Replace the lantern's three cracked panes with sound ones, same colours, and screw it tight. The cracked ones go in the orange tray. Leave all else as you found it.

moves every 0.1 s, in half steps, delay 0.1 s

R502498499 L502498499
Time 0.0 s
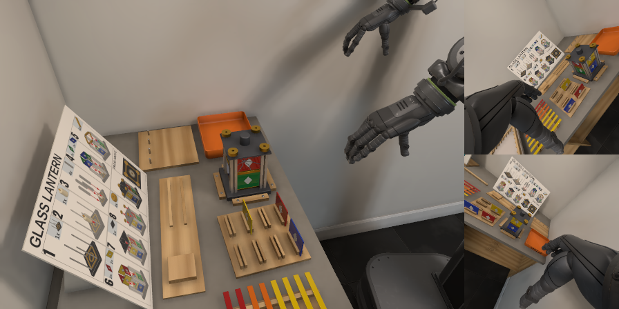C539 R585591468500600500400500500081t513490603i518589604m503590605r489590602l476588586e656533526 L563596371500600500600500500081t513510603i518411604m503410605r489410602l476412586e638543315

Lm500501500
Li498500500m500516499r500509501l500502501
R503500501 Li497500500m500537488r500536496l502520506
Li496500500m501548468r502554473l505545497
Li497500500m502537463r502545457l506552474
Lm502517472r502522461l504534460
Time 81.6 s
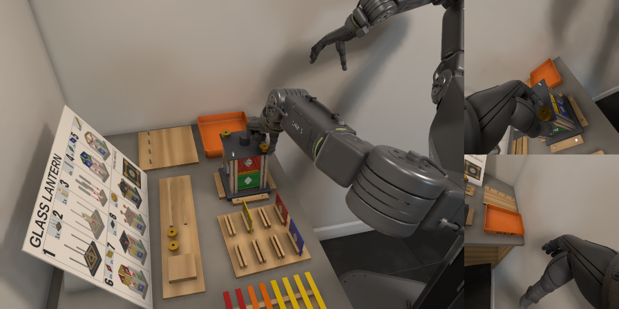C539 R568610492500600500415500553081t513490603i518589604m503590605r489590602l476588586e659564509 L518632421500600500543500410020t513483604i513438605m505463562r492466555l482468549e551578329

Lt500495500i500504500
Lt500496500i500504500
Lt500496500i500504500
Lt500496500i500499500
Lt500495499i501505499
Lt501484495i502517495m500500498r500500498l501499499
Lt502475490i504527490m500500497l501500498
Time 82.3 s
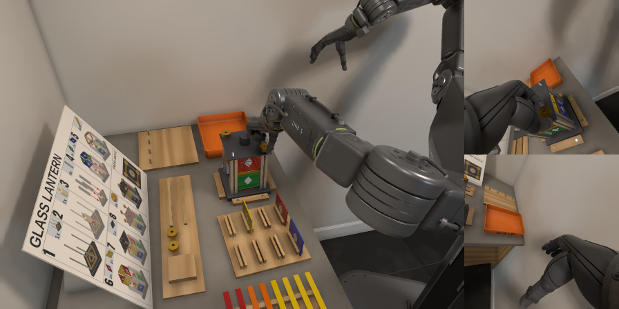C539 R568610492500600500415500553081t513490603i518589604m503590605r489590602l476588586e659564509 L518632421500600500543500410011t513476605i513442605m505463562r492466555l482468549e551578329

L502498499500496500500t503473488i505528488r500500497e503490503
L501498497500484500500t503473488i504529488m500500497l501500498
L504498499500468500500t504473488r500500498l501500498
L501498497500456500500i504528488m500500497r500500498
L501498497501452502500r500500498l500500498
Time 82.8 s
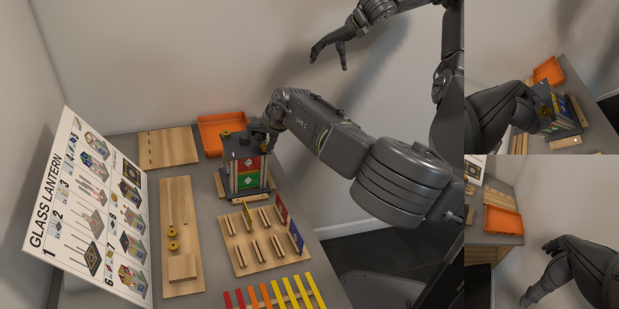C539 R568610492500600500415500553081t513490603i518589604m503590605r489590602l476588586e659563509 L518632421500600500553500415009t512475604i514444605m505463558r492466552l483467547e552575330

L501498497501452502500e518458530
L501498497500452500500m500500498r500500498l500500498
L501498497500452500500
L501498497500454500500
L501498497500466500500t506473488m500500498r500499498l500499499
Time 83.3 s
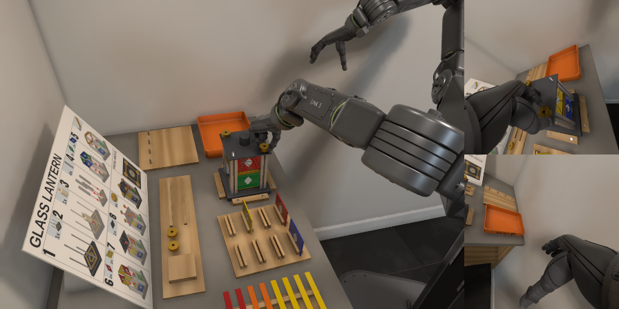C539 R568610492500600500415500553081t513490603i518589604m503590605r489590602l476588586e658563509 L518632421500600500579500439009t512475604i514444605m505463555r492466549l483467544e555567335

Lt504479492i502522492
Lt501492498i500508498m500499500r499500500l500500501
Lt499500500i501500500m500500501r500501501l500501501
Lt499501500i502499500
Lt498501500i501498500
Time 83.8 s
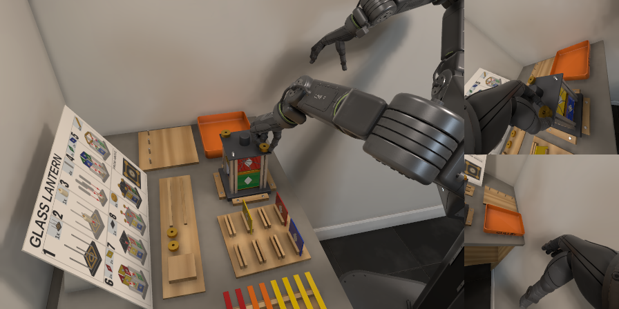C539 R568610492500600500415500553081t513490603i518589604m503590605r489590602l476588586e658563509 L518632421500600500586500449012t513477605i513442605m505463554r492466549l482467544e556565338

Lt499502500i501498500
Li500498500
hold
Lt500503500i499500500m500500503r500500501l500500501
Li499502500m500500505r500500502l500500502
L500500494t500502500m500500505r500499504l501500503
L491500480m500500505l501501502
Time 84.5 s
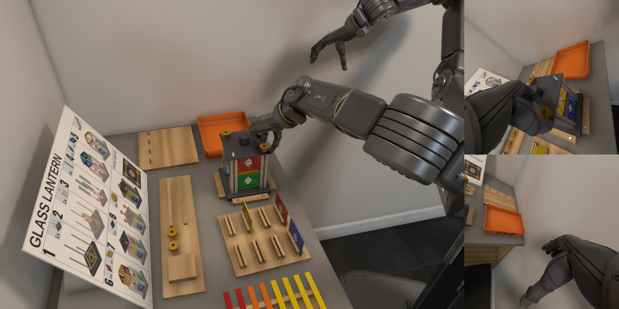C539 R568610492500600500415500553081t513490603i518589604m503590605r489590602l476588586e658563509 L518632421500600500586500449016t512480605i513440605m506463558r492467551l482468546e556565338

L479500467r500500503l500499503
L463498476l500500502e496510489
L454496496r500500502l500499502
L465496509
L482498508
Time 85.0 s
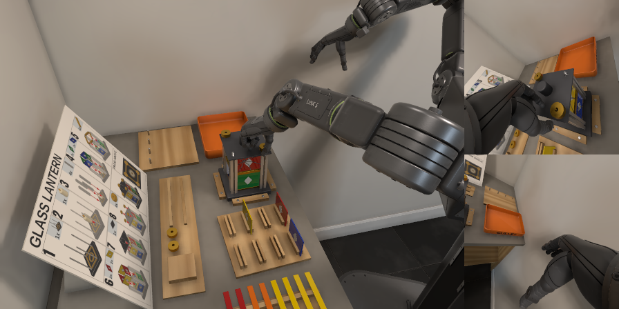C539 R568610491500600500415500553081t513490603i518589604m503590605r489590602l476588586e658564509 L511632418501600500586500449016t512481605i513441605m506463562r492466555l482467549e556567336

hold
L501498497501500502500
hold
hold
hold
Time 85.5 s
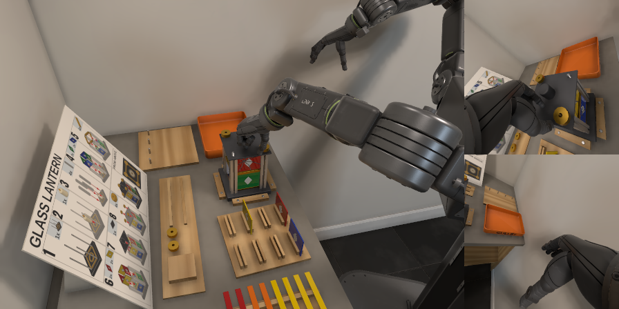C539 R568610492500600500415500553081t513490603i518589604m503590605r489590602l476588586e659564509 L510632418500600500586500448016t512481605i513441605m506463562r492466555l482467550e555567338

hold
L505498503
L525498511m500500501
L546498525
L545498546
L534498558t504500500
L550498532t509497500e509482529
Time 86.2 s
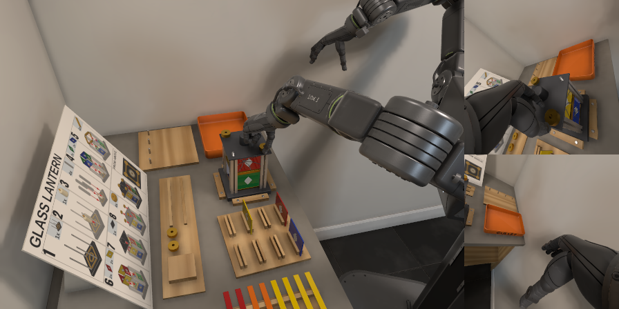C539 R568610491500600500415500553081t513490603i518589604m503590605r489590602l476588586e658564509 L514632422500600500586500449019t505484604i513442605m506463563r492466555l482467550e556566340

L566500491t510490500e519472487
L539500460t504495500e517480463
L495498447t500499500
L473498437
L473500435i499500500
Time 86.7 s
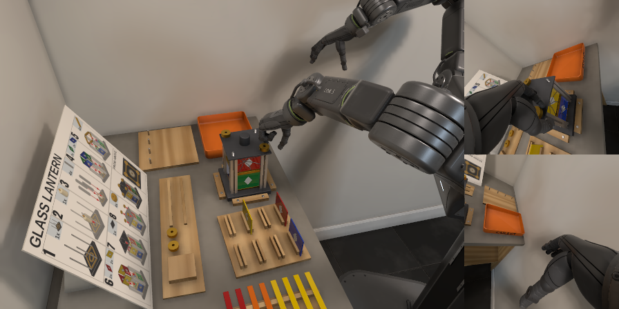C539 R568610492500600499415500553081t513490603i518589604m503590605r489590602l476588586e659563509 L522632422500600500586501448015t514480605i514441605m506463563r492466555l482467550e558563339

L452502463i498504499
L436500504i498511499e481520525
L464498537
L508498550i500501500
L530498560
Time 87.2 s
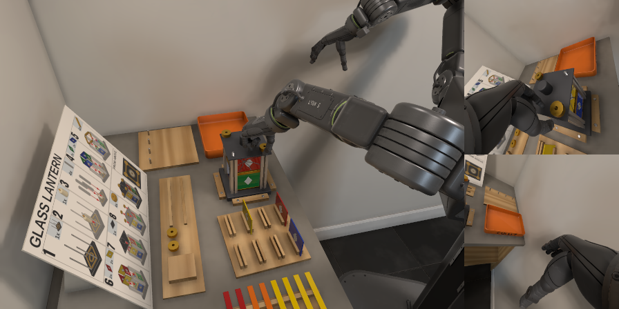C539 R568610491500600500415500553081t513490603i518589604m503590605r489590602l476588586e658563509 L512632418500600500586500448016t513481604i512442605m506463563r492466555l482467550e556566337

L533498561
L550498532t509495500
L566500491t509489500i500499500e519474487
L539500458t503495500e517480461
L495498447t500499500e507496458
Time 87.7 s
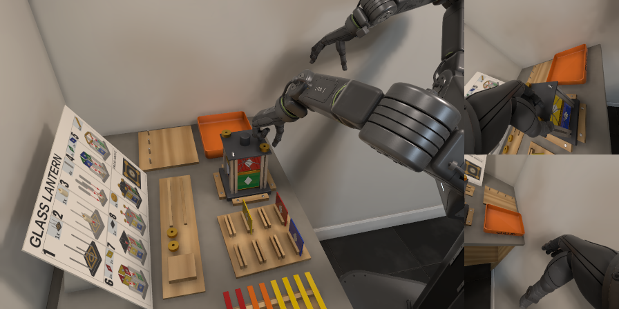C539 R568610492500600499415500553081t513490603i518589604m503590605r489590602l476588586e658563509 L521632426500600500586500448016t513481604i513441605m506463563r492466555l482467550e557564343

L473498437
L473500435
L453500465i499506499
L439500505i499511499
L464498539i500504499e483512550
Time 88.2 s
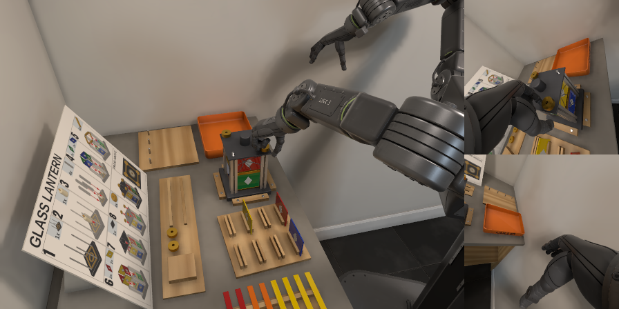C539 R568610492500600499415500553081t513490603i518589604m503590605r489590602l476588586e658563509 L517632415500600500586500448017t513480604i513438606m506463563r492466555l482467550e558564333

L508500550i499501500e495496550
L530498560i500499500e502488552
L533496561e501494554
L552498531t509495500e509486527
L566500491t510489500e518476486
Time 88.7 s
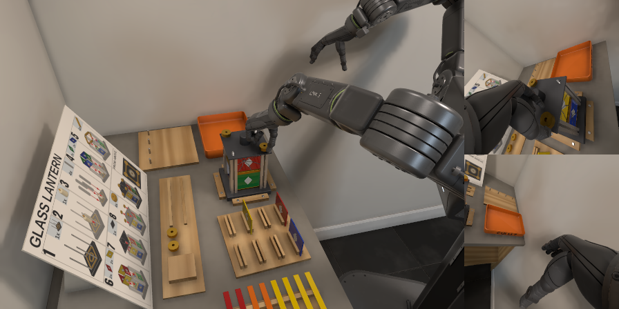C539 R568610491500600500415500553081t513490603i518589604m503590605r489590602l476588586e658563509 L516632424500600500586500448025t505490604i513442605m506463563r492466555l482467550e556565343

L539500460t503495500
L495496447t500499500
L475498437
L473500435
L453502465t499501500
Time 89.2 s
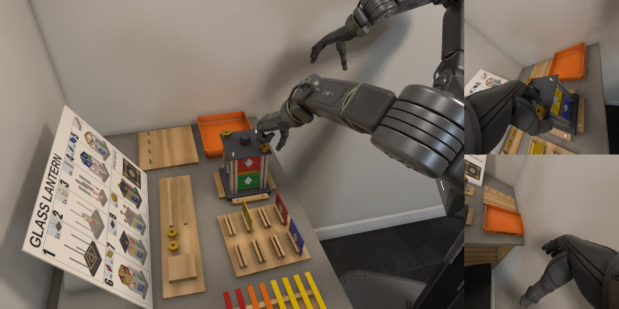C539 R568610492500600499415500553081t513490603i518589604m503590605r489590602l476588586e659563509 L521631420500600501585501448018t513480604i514436606m506463563r492466555l482467550e558563338

L437500506i499511499e482520527
L464498539i500504500
L508498550i500501500
L532498559i500499500
L532496559
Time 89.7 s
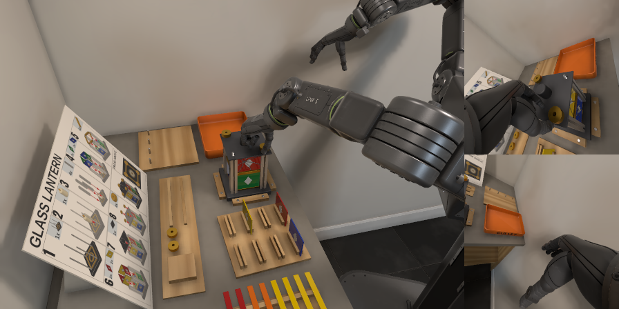C539 R568610491500600500415500553081t513490603i518589604m503590605r489590602l476588586e658563509 L513632420500600500586500449016t509481604i512442605m506463563r492466555l482467550e556565339

L552498531t510495500e511484528
L566498491t510489500e522474489
L539500460t504494500e517482463
L495498447t500499500e503500457
L473498437e498510450
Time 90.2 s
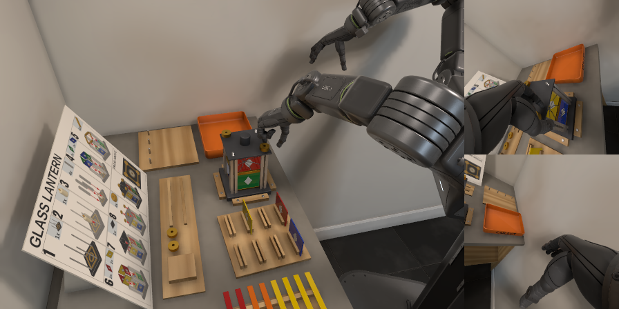C539 R568610492500600499415500553081t513490603i518589604m503590605r489590602l476588586e658564509 L523632424499600500586500448015t514480604i512441605m506463563r492466555l482467550e559561342

L473500435t498501500e500510448
L453502465t499501500i499506499e491516480
L439498505i500510499e480524523
L464498539i500504500e482514548
L508500550i500501500
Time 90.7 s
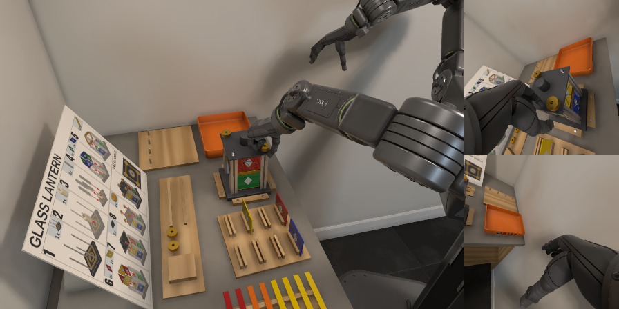C539 R568610491500600500415500553081t513490603i518589604m503590605r489590602l476588586e658563509 L514631416500600500586500448016t513480604i513441605m506463563r492466555l482467550e557564335

L530500560i500499500
L532498559
L552498531t510495500
L567498493t511489500e521474487
L539498460t504494499e519480462
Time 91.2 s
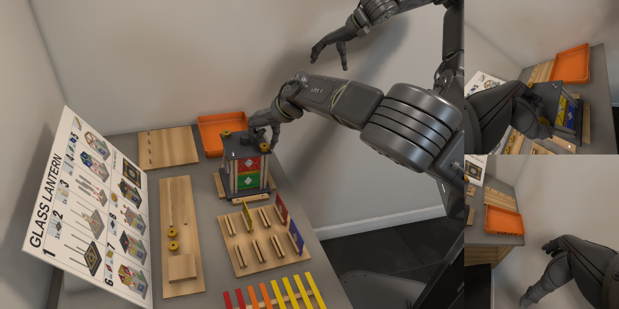C539 R568610491500600500415500553081t513490603i518589604m503590605r489590602l476588586e658563509 L518631426500600500586500448020t511485605i513441605m506463563r492466555l482467550e556564345

L495498447t500499500e507498458
L475498437t498501500e500508449
L480500431e503508444
L491500440i499506499
Li499512499
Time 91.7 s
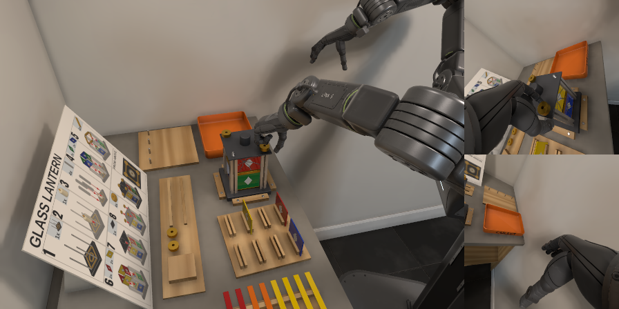C539 R568610492500600499415500553081t513490603i518589604m503590605r489590602l476588586e658563509 L519631417500600500585500448020t513480604i513432606m506463563r492466555l482467550e559562335

Li500506500
Li500501500
hold
hold
Li500499500
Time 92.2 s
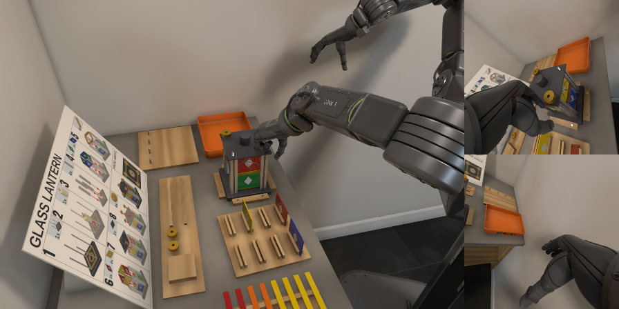C539 R568610492500600499415500553081t513490603i518589604m503590605r489590602l476588586e658563509 L519631413500600500586500448015t513481604i513442605m506463563r492466555l482467550e560562332

hold
hold
hold
hold
L464500518
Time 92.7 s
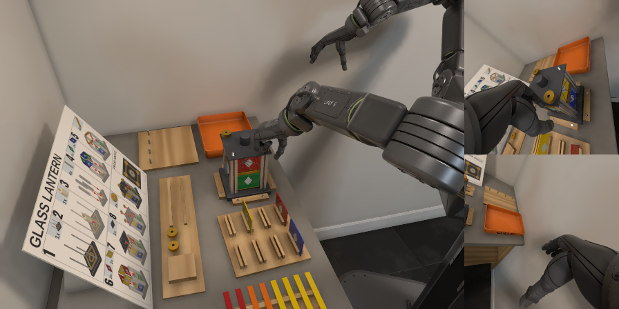C539 R568610492500600500415500553081t513490603i518589604m503590605r489590602l476588586e658563509 L519631413500600500586500448016t513481604i513441605m506463563r492466555l482467550e560562332

L437500538
L459500549
L505500549e495498548
L531498555e502488552
L534496558e503490556
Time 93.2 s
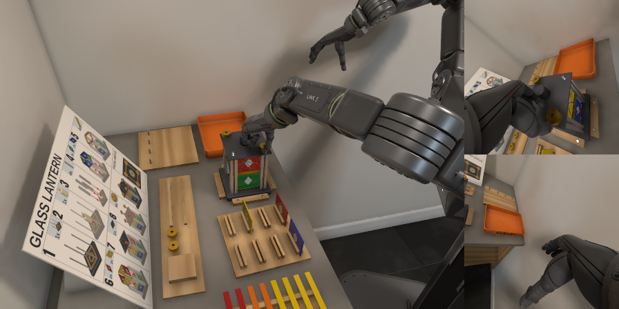C539 R568610492500600500415500553081t513490603i518589604m503590605r489590602l476588586e658563509 L514632420500600500586499449018t507482604i513441605m506463563r492466555l482467550e556565339

L552496531t509496500e511484526
L566500491t509490500e520476485
L539500458t503495500
L495498445t500499500
L473498437
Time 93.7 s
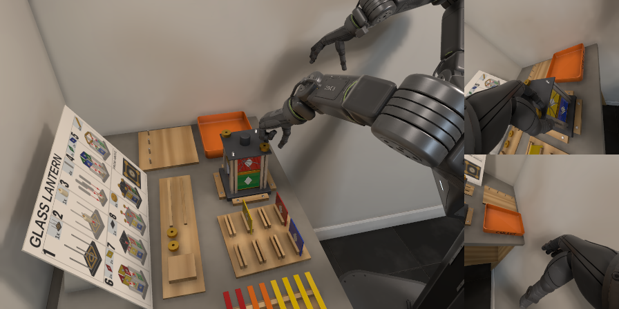C539 R568610492500600499415500553081t513490603i518589604m503590605r489590602l476588586e658563509 L523631423499600500586500448015t514480604i513441605m506463563r492466555l482467550e559561341

L473500435t499501500
L452500463t499501500
L437498506i499512499e481520525
L464498537t499500500i500504500
L510500549i500501500
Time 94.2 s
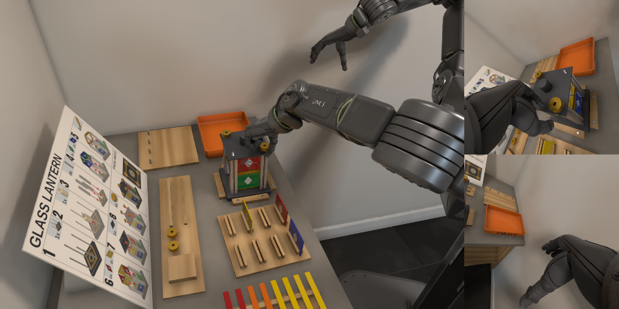C539 R568610491500600500415500553081t513490603i518589604m503590605r489590602l476588586e658563509 L513631416500600500586500449016t513481604i513441605m506463563r492466555l482467550e558564335

L532500559
L532498559
L550498530t509496500e511484528
L566498489t509490500e523472488
L539498460t504495500
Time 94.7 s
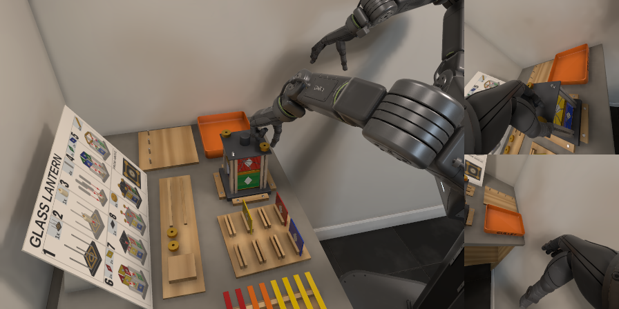C539 R568610492500600500415500553081t513490603i518589604m503590605r489590602l476588586e658563509 L519631426500600500586500448018t512482604i513441605m506463563r492466555l482467550e557563345

L495498447t500499500
L473498437
L472500433t498501500i499500500
L452502461
L436500504i499511499e479522526
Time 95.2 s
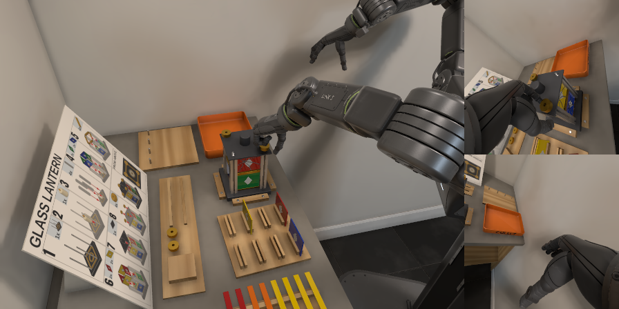C539 R568610492500600499415500553081t513490603i518589604m503590605r489590602l476588586e658563509 L519631416500600500586500448019t513480604i513434606m506463563r492466555l482467550e559562335

L464498539e483510552
L510498551i500501500
L532498559
L532498559i500499500
L550498530t509496500
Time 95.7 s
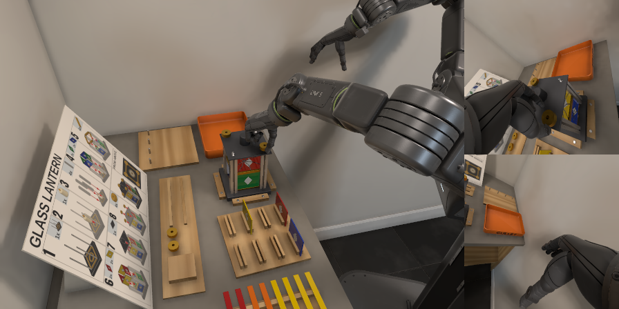C539 R568610491500600500415500553081t513490603i518589604m503590605r489590602l476588586e658563509 L515631423500600500586500448022t505487604i513441605m506463563r492466555l482467550e557563341

L566500489t509490500e522474489
L539500460t503495500
L495498447t500499500
L473498437
L472500433e493520441
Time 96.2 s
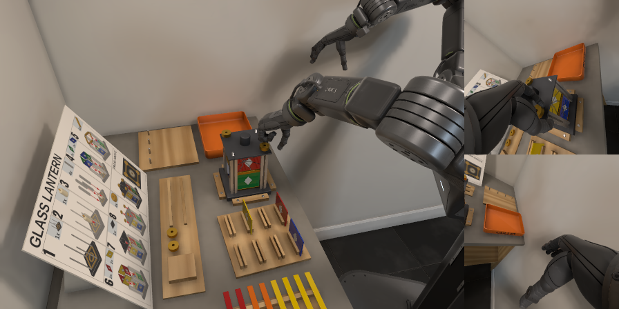C539 R569610492500600499415500553081t513490603i518589604m503590605r489590602l476588586e659563509 L522631421500600501585501448016t514480605i514439606m506463563r492466555l482467550e560560340

L452500463t499501500e479534469
L437500506i500511499e470538516
L464498539i500504500
L508500550i500501500
L532498559
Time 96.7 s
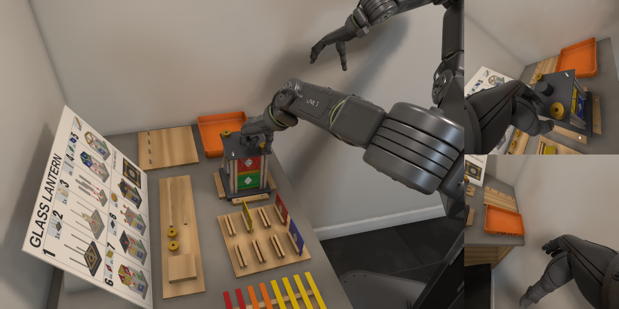C539 R568610491500600500415500553081t513490603i518589604m503590605r489590602l476588586e658563509 L512631418500600500586500448016t513481605i512442605m506463563r492466555l482467550e556566336

L528496560
L529498537t505493500
L530500503t503491499
L519500467t501497499e510488472
L501498451e507494462
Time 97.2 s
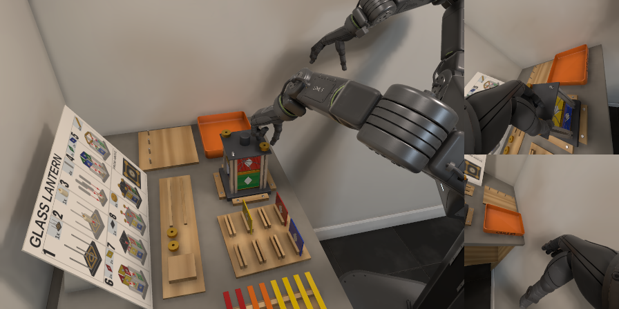C539 R568610492500600499415500553081t513490603i518589604m503590605r489590602l476588586e658563509 L519631426500600500586500449015t513480604i513441605m506463563r492466555l482467550e556565344

L491498461t499501500
L493500479
hold
hold
hold
